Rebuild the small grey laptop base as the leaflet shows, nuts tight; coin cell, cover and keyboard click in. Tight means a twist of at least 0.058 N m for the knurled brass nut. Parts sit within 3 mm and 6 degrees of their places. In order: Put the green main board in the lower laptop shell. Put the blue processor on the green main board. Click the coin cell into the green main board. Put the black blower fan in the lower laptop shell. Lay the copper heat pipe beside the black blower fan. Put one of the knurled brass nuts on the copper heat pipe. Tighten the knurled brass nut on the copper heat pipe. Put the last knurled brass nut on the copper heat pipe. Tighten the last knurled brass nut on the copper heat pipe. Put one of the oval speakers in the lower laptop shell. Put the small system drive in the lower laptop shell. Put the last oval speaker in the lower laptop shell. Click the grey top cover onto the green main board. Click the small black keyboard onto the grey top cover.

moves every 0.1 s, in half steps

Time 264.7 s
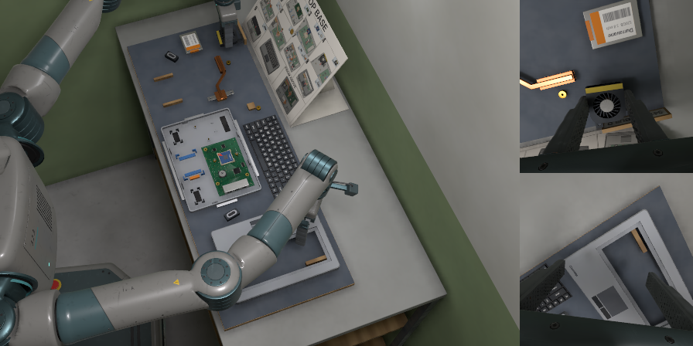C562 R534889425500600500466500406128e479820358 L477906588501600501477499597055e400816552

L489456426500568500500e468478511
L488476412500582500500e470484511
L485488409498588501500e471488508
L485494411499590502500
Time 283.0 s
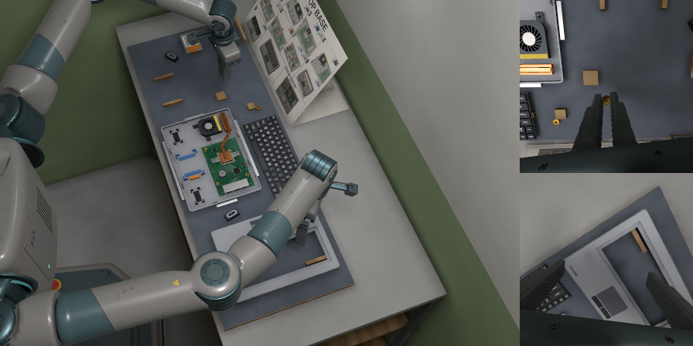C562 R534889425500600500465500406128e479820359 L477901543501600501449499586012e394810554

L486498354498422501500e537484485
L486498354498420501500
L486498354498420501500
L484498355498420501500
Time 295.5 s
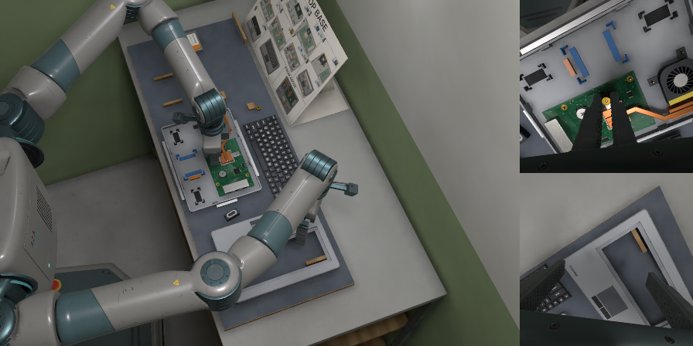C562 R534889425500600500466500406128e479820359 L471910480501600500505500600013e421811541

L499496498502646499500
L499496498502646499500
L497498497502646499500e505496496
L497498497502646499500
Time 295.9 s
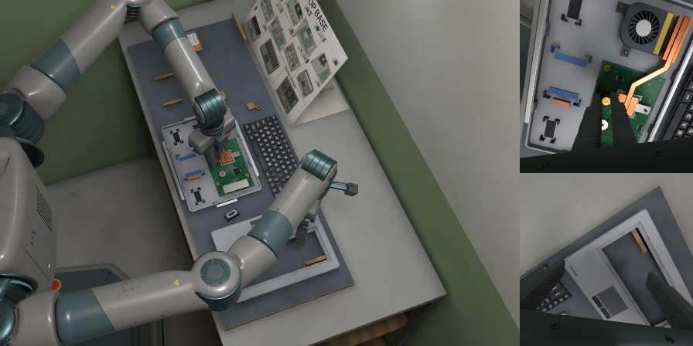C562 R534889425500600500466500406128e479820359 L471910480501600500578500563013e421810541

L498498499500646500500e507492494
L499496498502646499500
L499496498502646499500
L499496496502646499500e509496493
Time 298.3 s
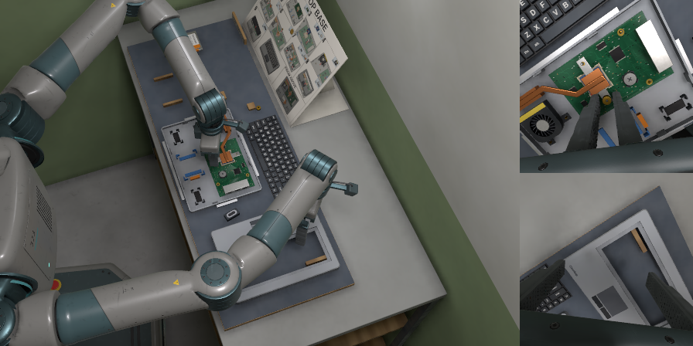C562 R534889425500600500466500406128e479820359 L471910480500600500503500400021e422807540

L498498499500358500500e502506499
L498498499500358500500
L499498496500358500500
L499498496500358500500e505504496
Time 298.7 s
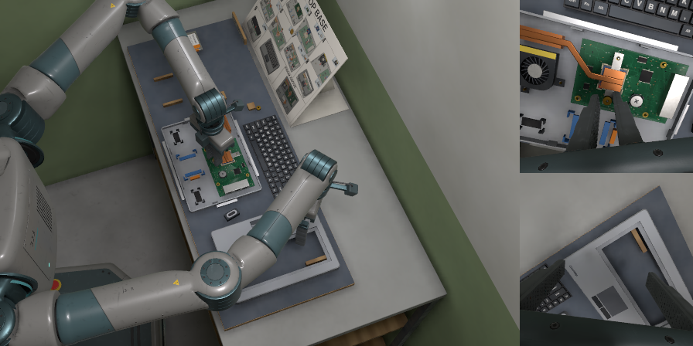C562 R534889425500600500466500406128e479820359 L471910480500600499575499433021e421808540

L499498496502358499500
L498498499502358499500
L498498499500358500500e502506499
L498498499499358498500
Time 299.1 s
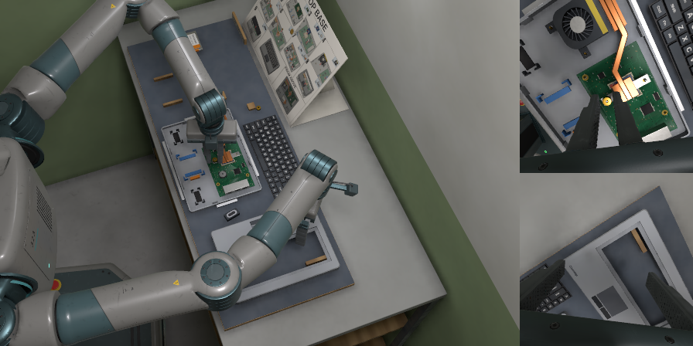C562 R534889425500600500466500406128e479820359 L471910480500600500600500509021e422809540

L499498498499358498500
L498498499500358500500e502506499
L499496498500358500500
L498496499500358500500
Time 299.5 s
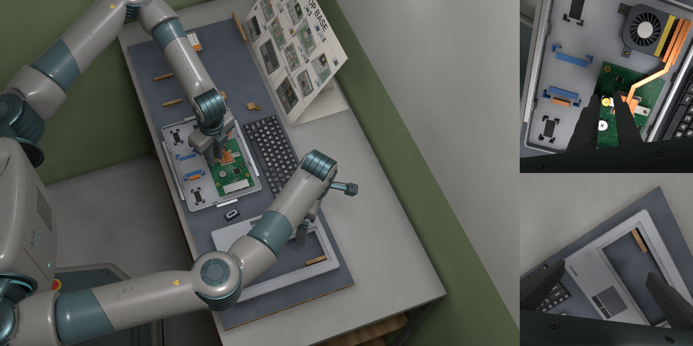C562 R534890425500600500466500406128e479820359 L471910480501600500569500572021e421810541

L499496496500358500500e504508499
L498498499500358500500
L498498499500358500500e505504496
L498500499500358500500
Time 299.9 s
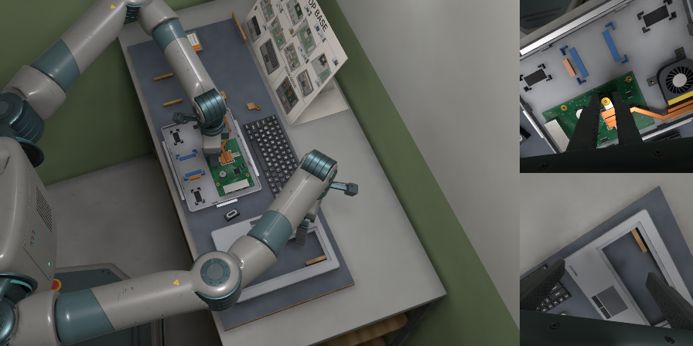C562 R534890425500600500466500406128e479820359 L471910480500600500485500599021e421811541

L499498496499358498500
L499498496499358498500e499506502
L498498499499358498500
L498498499500358500500e502502499
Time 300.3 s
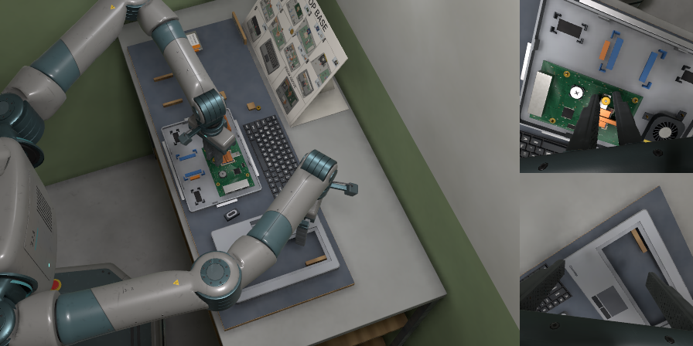C562 R534889425500600500466500406128e479820359 L471910480501600500418501557021e421812541

L498498499500366500500
L499496498500404500500
L499496498500448500500
hold
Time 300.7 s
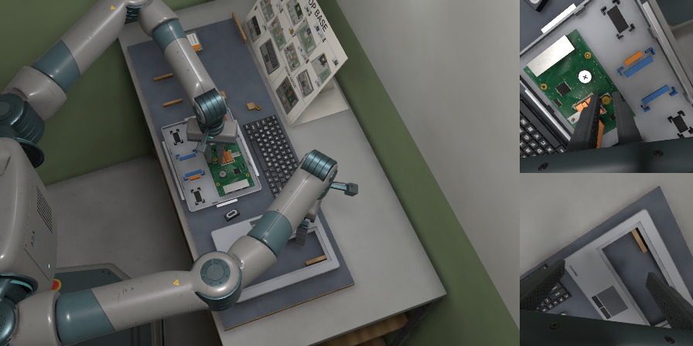C562 R534889425500600500466500406128e479820359 L471910480500600500400500508021e421812541

L497498497500494500479
hold
hold
hold
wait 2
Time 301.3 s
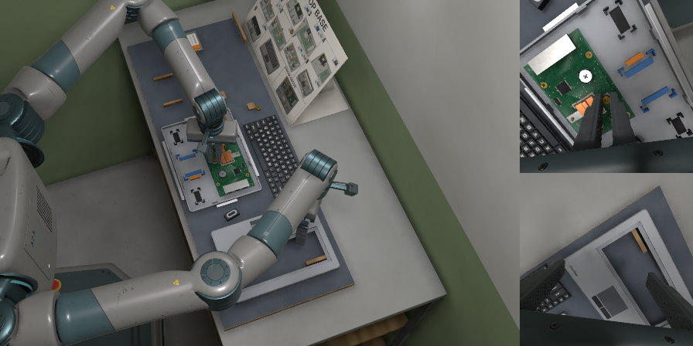C562 R534889425500600500466500406128e479820359 L471910480500600500400500507012e421812541

L498498499500548500500
L498498499500594500500e502496499
L498498499500630500500
L498498499500640500500e507492494
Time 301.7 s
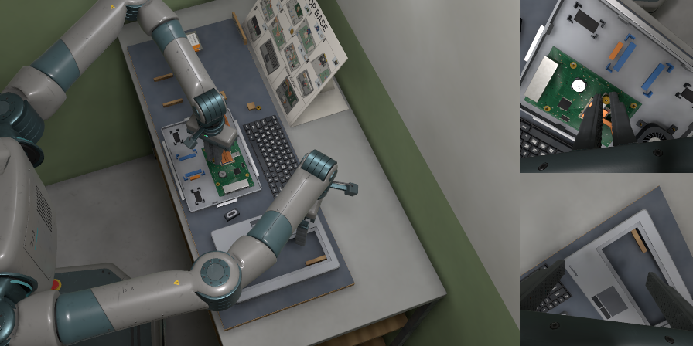C562 R534889425500600500465500406128e479820359 L471910480501600500416501555012e421812541

L498498499500644500500
L498498499500646500500
L498498499502646499500e505494496
L498498499502646499500
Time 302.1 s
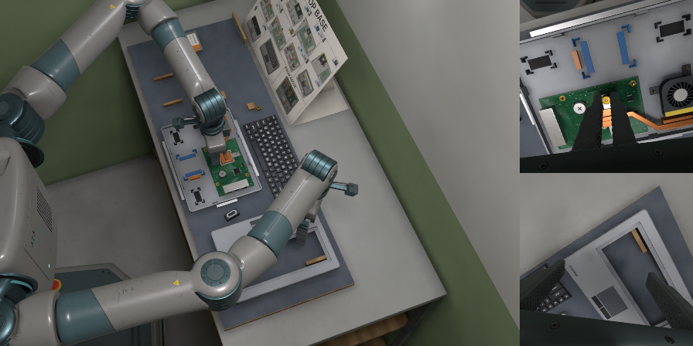C562 R534889425500600500465500406128e479820359 L471910480501600500484500599012e420811541

L498498499502646499500
L497498497502646501500e509494493
L498498499502646501500
L498498499502646501500e509492493
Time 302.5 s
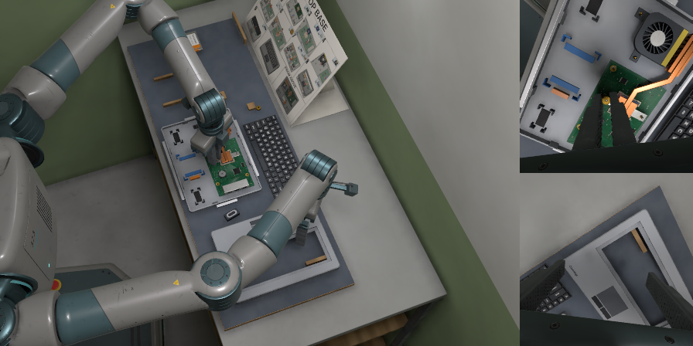C562 R534890425500600500466500406128e479820359 L471910480501600500555500584012e421810541

L498498499500646500500
L498498499500644500500e507494494
L498498499500644500500
L499498498502646499500
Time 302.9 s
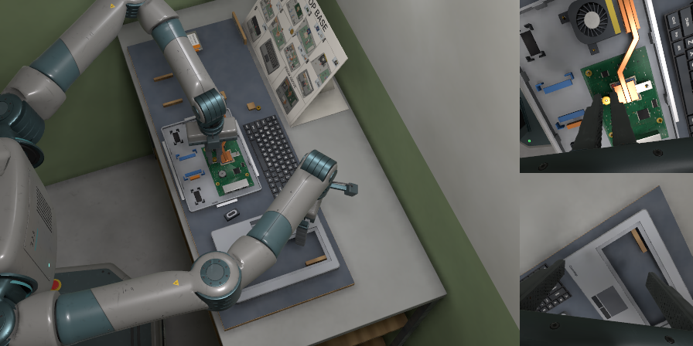C562 R534890425500600500466500406128e479820359 L471910480500600499600500506012e421809541

L499498498502646499500e509496493
L499498498502646499500
L499498498500646500500e505492496
L498498499500646500500
